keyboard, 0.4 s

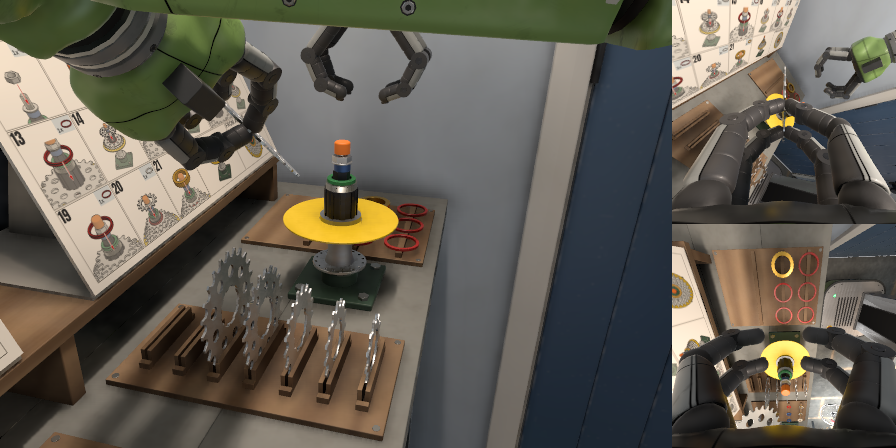R 36 123 627, 0 100 0, 97 0 -25, 37, tips 18 -26 130, 18 26 131, -18 26 131, -18 -26 131. L -79 90 406, 18 48 86, 68 -69 24, 0, tips 18 6 145, 18 -5 146, -18 -6 146, -18 6 146. Base. Camera 300, 1 41 91, 100 -2 0

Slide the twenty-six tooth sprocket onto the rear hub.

L> d31 f3 w17 i7 q14 l16
